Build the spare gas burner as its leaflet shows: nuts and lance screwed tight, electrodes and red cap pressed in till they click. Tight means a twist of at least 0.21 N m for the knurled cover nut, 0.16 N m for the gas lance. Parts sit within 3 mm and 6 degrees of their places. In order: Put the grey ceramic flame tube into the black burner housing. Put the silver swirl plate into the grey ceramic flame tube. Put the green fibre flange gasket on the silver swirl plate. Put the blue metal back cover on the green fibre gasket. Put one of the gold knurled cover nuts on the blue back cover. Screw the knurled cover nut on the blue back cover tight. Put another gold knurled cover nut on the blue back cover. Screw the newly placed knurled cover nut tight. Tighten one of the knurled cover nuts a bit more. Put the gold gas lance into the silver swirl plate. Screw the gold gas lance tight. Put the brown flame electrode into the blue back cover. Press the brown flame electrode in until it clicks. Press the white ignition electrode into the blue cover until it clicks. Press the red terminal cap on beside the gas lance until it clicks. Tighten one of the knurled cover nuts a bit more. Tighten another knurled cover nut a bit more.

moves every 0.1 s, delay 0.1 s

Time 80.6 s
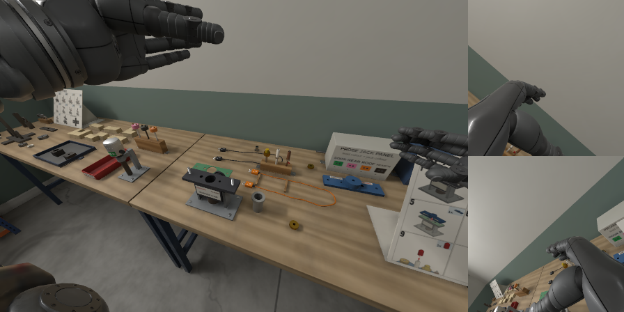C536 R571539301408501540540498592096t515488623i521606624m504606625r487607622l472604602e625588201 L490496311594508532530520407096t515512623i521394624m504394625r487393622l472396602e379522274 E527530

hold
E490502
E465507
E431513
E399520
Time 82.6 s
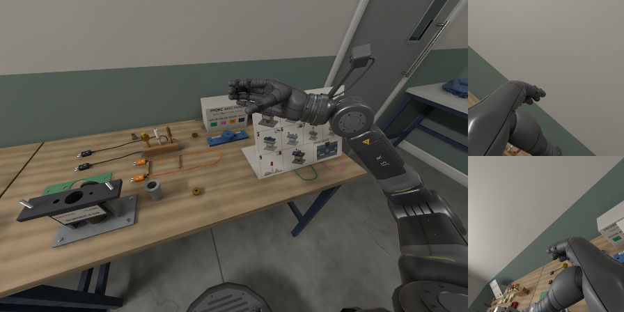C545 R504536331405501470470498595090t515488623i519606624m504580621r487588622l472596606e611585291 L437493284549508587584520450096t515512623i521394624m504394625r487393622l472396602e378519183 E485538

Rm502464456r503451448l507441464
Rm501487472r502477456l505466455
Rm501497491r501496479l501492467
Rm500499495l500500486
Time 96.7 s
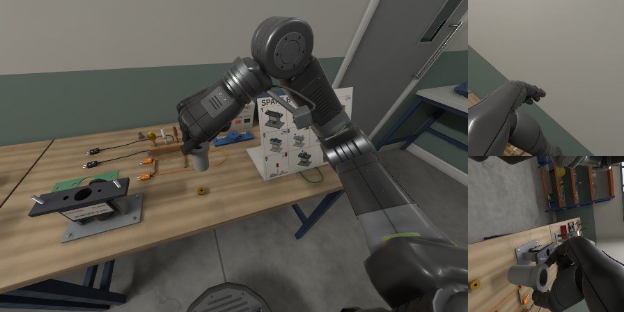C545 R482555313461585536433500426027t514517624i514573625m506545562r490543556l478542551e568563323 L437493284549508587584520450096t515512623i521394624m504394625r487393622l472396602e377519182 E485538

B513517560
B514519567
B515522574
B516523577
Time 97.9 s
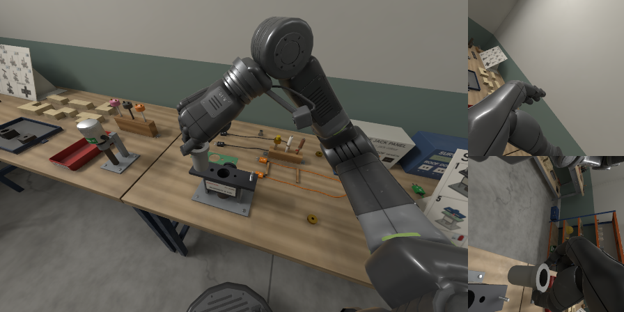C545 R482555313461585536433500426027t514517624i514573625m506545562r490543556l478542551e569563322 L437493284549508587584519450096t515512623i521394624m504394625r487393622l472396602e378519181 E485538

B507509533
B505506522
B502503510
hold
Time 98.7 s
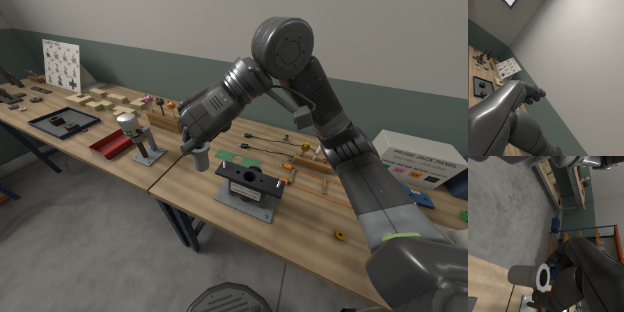C545 R482555313461585536433500426027t514517624i514573625m506545562r490543556l478542551e571563321 L437493284549508587584520450096t515512623i521394624m504394625r487393622l472396602e378519183 E485538

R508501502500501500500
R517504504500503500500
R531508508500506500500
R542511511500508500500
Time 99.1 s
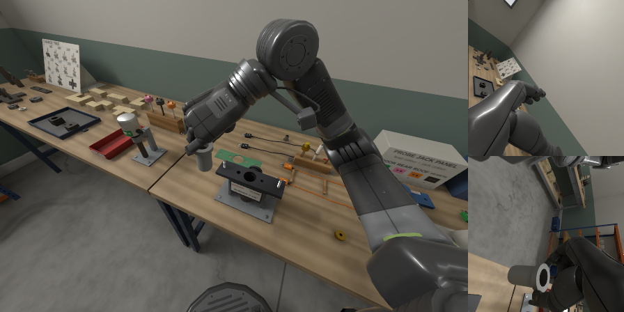C545 R487557314462585537430500428027t514517624i514573625m506545562r490543556l478542551e578565319 L437493284549508587584519450096t515512623i521394624m504394625r487393622l472396602e378519183 E485538

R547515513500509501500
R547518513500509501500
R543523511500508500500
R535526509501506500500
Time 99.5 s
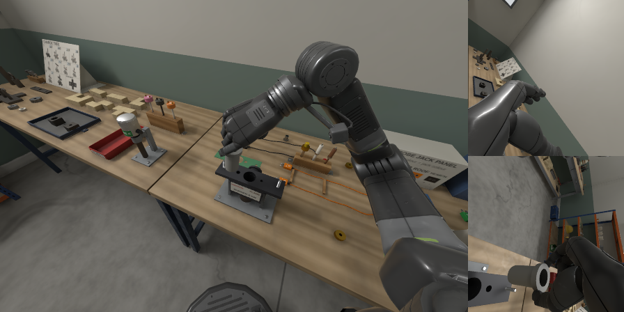C545 R505563320466584542422499438027t514517624i514573625m506545562r490543556l478542551e598572308 L437493284550508586584520450096t515512623i521394624m504394625r487393622l472396602e378519183 E485538

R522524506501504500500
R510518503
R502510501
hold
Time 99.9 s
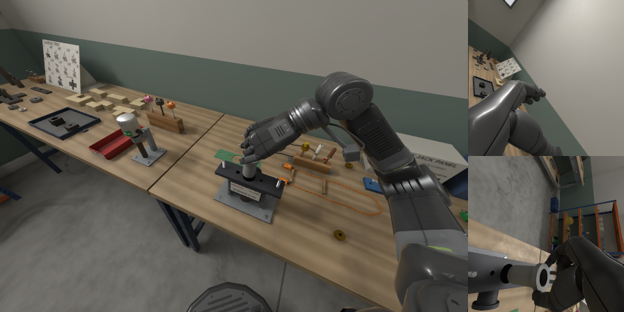C545 R513573322468584544419500441027t514517624i514573625m506545562r490543556l478542551e606576301 L437493284549508587584520450096t515512623i521394624m504394625r487393622l472396602e378519183 E485538

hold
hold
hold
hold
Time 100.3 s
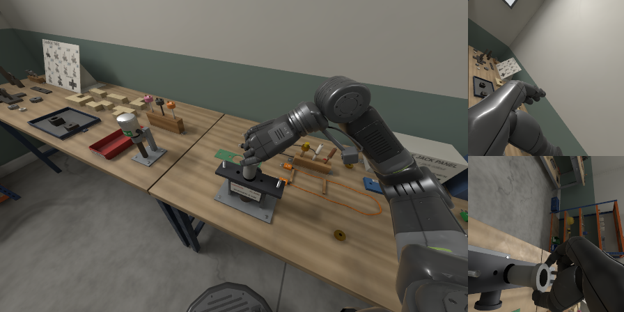C545 R513573322468584544419500441027t514517624i514573625m506545562r490543556l478542551e606576301 L437493284549508587584520450096t515512623i521394624m504394625r487393622l472396602e378519183 E485538

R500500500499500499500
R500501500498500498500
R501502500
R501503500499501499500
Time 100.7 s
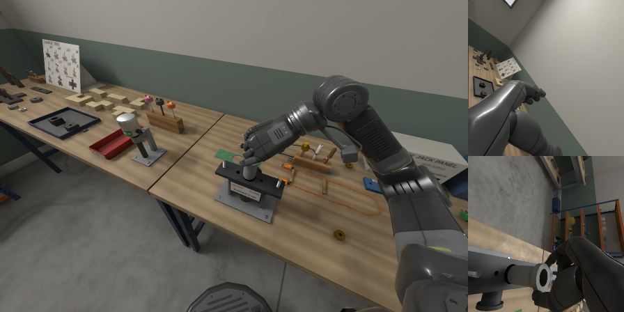C545 R514574322470585542419501441027t514517624i514573625m506545562r490543556l478542551e605576302 L437493284549508587584520450096t515512623i521394624m504394625r487393622l472396602e378519183 E485538

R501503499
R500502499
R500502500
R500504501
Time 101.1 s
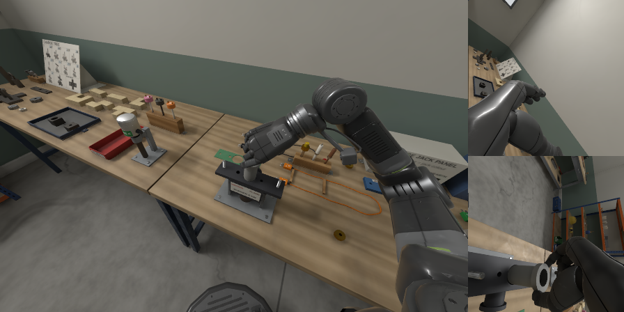C545 R514575322470586542419501442027t514517624i514573625m506545562r490543556l478542551e606576301 L437493284549508587584520450096t515512623i521394624m504394625r487393622l472396602e378519183 E485538

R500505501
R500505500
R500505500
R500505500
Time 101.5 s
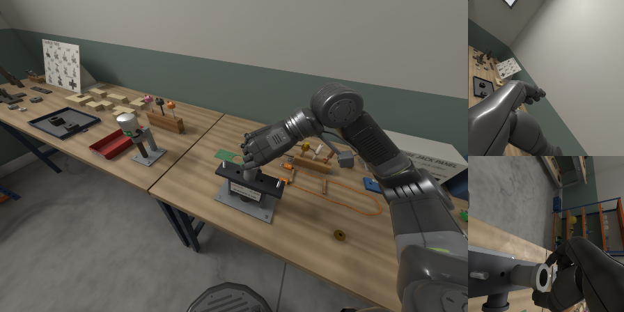C545 R514577322471586542418501442027t514517624i514573625m506545562r490543556l478542551e606577300 L437493284549508587584520450096t515512623i521394624m504394625r487393622l472396602e378519183 E485538

R500504500
R500505500
R500505500
R500505500
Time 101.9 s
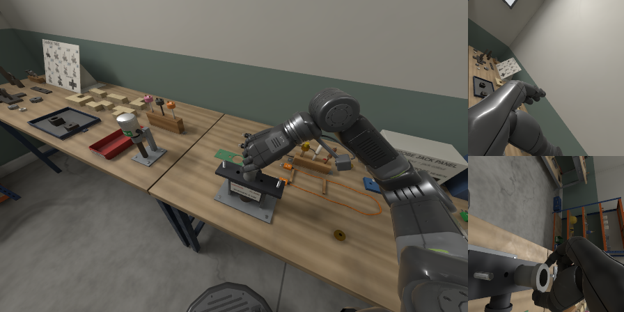C545 R514580322470586542419501442027t514517624i514573625m506545562r490543556l478542551e607578299 L437493284549508587584520450096t515512623i521394624m504394625r487393622l472396602e378519183 E485538

R501505500
R501505500
R500505500t500521496i504480495
R500504500
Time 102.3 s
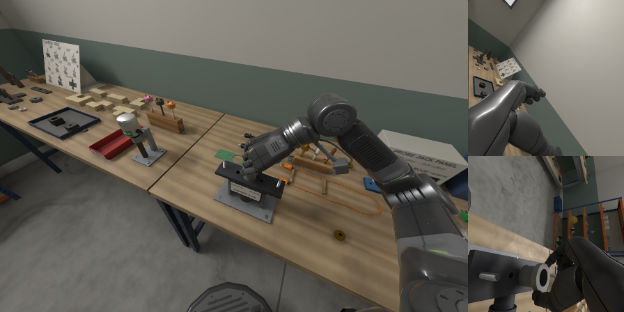C545 R514582322470586542419501442027t514517624i514573625m506545562r490543556l478542551e608579298 L437493284549508587584520450096t515512623i521394624m504394625r487393622l472396602e378519183 E485538

R500505500
R500505500
R500505500
R500505501
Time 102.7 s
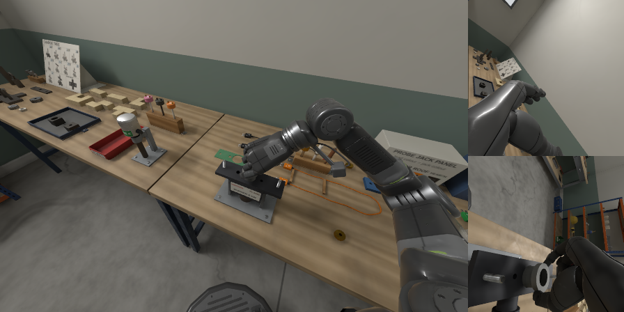C545 R514585322470586542419501442027t513518624i516573625m506545562r490543556l478542551e609580297 L437493284549508587584520450096t515512623i521394624m504394625r487393622l472396602e378519183 E485538

R500505501
R501505501t502520496
R501505500
R500505500
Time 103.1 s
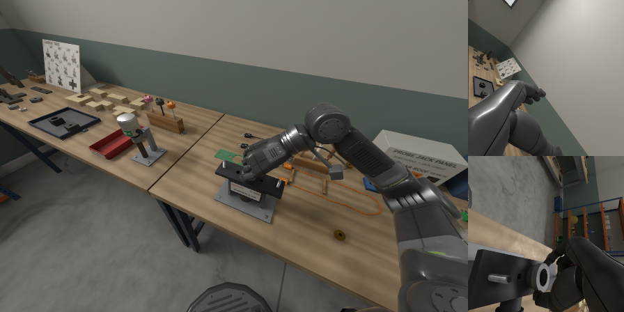C545 R514587322470586542418500442027t513518624i516573625m506545562r490543556l478542551e609581296 L437493284549508587584520450096t515512623i521394624m504394625r487393622l472396602e378519183 E485538

R500505500t503520496
R500505500
R500505500
R500499500
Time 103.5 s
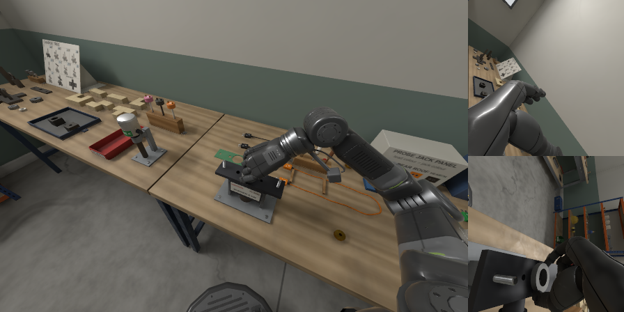C545 R514589322470585543418500442027t514517624i516573625m506545562r490543556l478542551e609581295 L437493284549508587584520450096t515512623i521394624m504394625r487393622l472396602e378519183 E485538

hold
hold
hold
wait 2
R500500500500499500500t502516497i500485497
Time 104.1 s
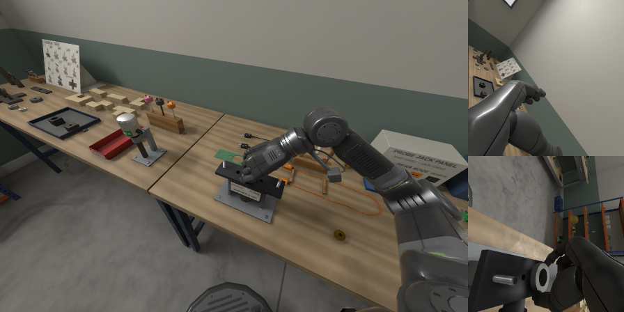C545 R514589322470586542418501442027t514517624i516573625m506545562r490543556l478542551e609581295 L437493284549508587584520450096t515512623i521394624m504394625r487393622l472396602e378519183 E485538

Rt501505499i500495499
Rt500499500i500501500
Rt499499500i501501500
Rt499499500i501502500
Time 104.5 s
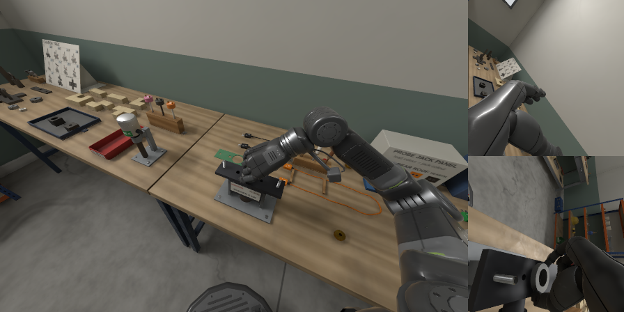C545 R514589322470586542419501441030t515515624i516574625m506545562r490543556l478542551e609582295 L437493284549508587584520450096t515512623i521394624m504394625r487393622l472396602e378519183 E485538

Rt500498500i501502500
Rt500495500i501506500m500499502r500499501l500499501
Rt500496500i499507500m500499505r500500503l501497503
Rt500498500i499508500m500499506r500498506l500499504
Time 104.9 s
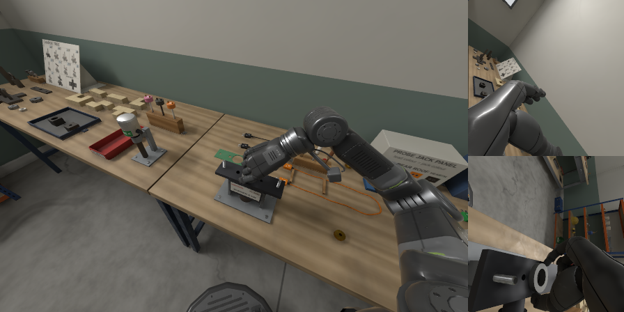C545 R514589322470586542419500441034t515512624i516577625m506545563r490543557l478542551e609581295 L437493284549508587584520450096t515512623i521394624m504394625r487393622l472396602e378519183 E485538

R499500500i499504500m500500506r500499504l501498504
Rt500501500i499500500m500500506r500497504l501499505
Rm500500505r500498504l501499504
Rm500499504l500500504
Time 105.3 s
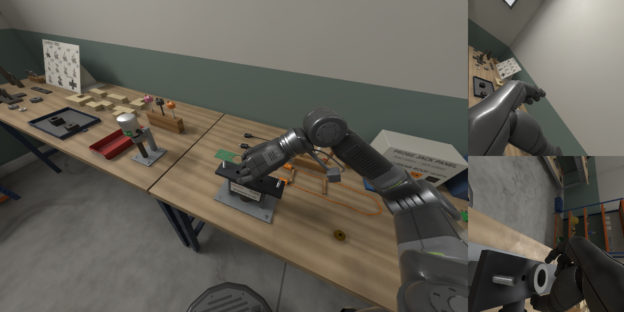C545 R513589321470586542419501441037t515511624i515582625m506544571r490540562l479539557e609582295 L437493284549508587584520450096t515512623i521394624m504394625r487393622l472396602e378519183 E485538

Rl500500502
R500496501499500500500r500501501
R501488501499501500500r500501501
R505484509497504501500
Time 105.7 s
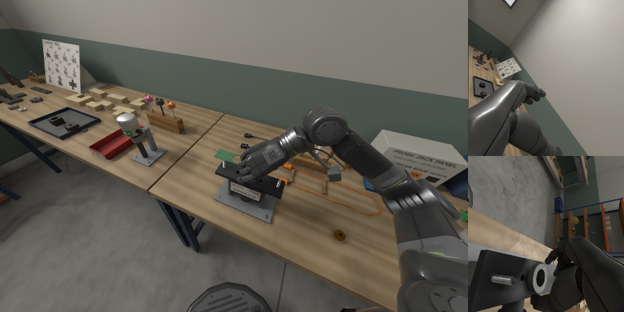C545 R513587321470586541419500442036t514512624i515582625m506543574r490540565l479539559e609581296 L437493284549508587584520450096t515512623i521394624m504394625r487393622l472396602e378519183 E485538

R513486522494509502500
R520491533491514503500
R524496538490516503500
R525499539491516503500
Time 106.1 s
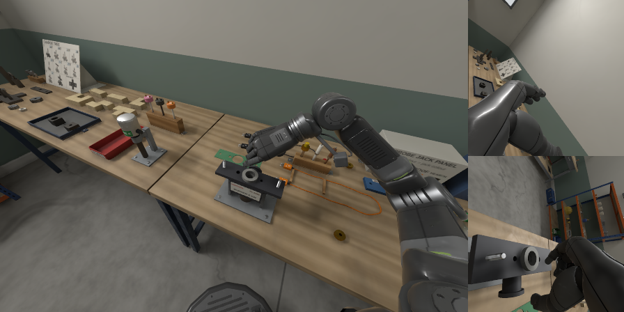C545 R521583333474589536410491457036t514512624i515582625m506543574r490540566l479539559e611579295 L437493284549508587584520450096t515512623i521394624m504394625r487393622l472396602e378519183 E485538

R525500539491516503500
R525501540491516503500
R525502540491516502500
R524501539492517501500
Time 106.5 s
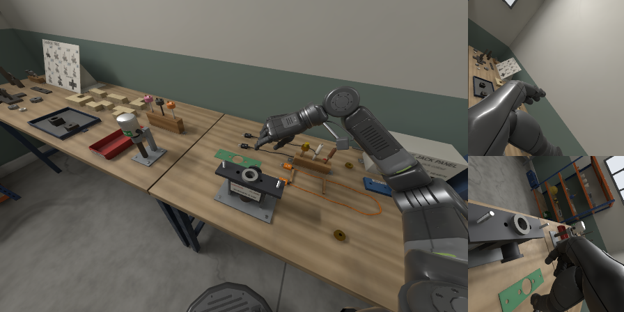C545 R531584349477593529403483480036t514512624i515582625m506543574r490540566l479539559e612578295 L437493284549508587584520450096t515512623i521394624m504394625r487393622l472396602e378519183 E485538

R524501539492517501500
R524501539492517501500
R524502539492517501500
R524502540493517500500
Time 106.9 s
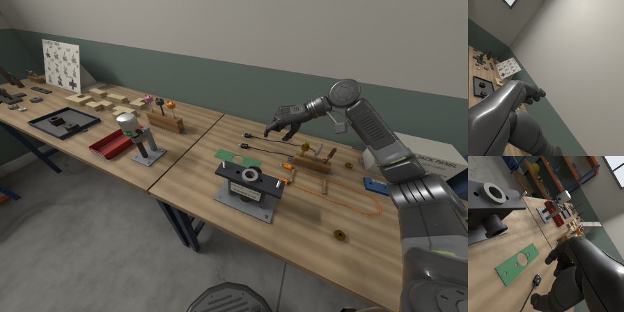C545 R542585366482596522402480507036t514512624i515582625m506543574r490540566l479539559e609577298 L437493284549508587584520450096t515512623i521394624m504394625r487393622l472396602e378519183 E485538

R524501539493517499500
R524501539493517499500
R524501539494518499500
R524502539494518499500
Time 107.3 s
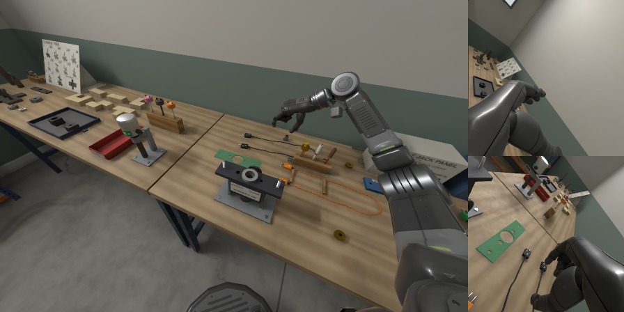C545 R552586382488598516407483533036t514512624i515582625m506543574r490540566l479539559e604574303 L437493284549508587584520450096t515512623i521394624m504394625r487393622l472396602e378519183 E485538

R523502538494517499500
R522505536494517498500
R521510534495518497500
R519516531495518497500
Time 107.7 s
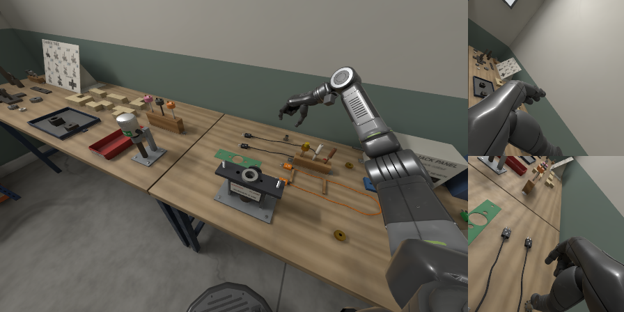C545 R561588395492599509417488554036t514512624i515582625m506543574r490540566l479539559e597570309 L437493284549508587584520450096t515512623i521394624m504394625r487393622l472396602e378519183 E485538

R516523526495518497500
R512530521496517497500
R508537515496516497500
R505536509497513497500
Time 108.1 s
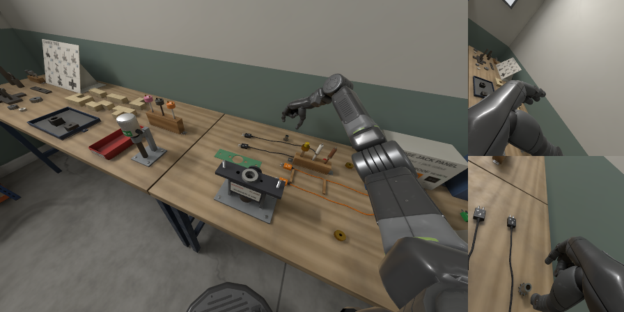C545 R568601406497600502435497576036t514512624i515582625m506543574r490540566l479539559e589569314 L437493284549508587584520450096t515512623i521394624m504394625r487393622l472396602e378519183 E485538

R501528504498509498500e500509498
R500516501500505499500
R500506499
R500500499
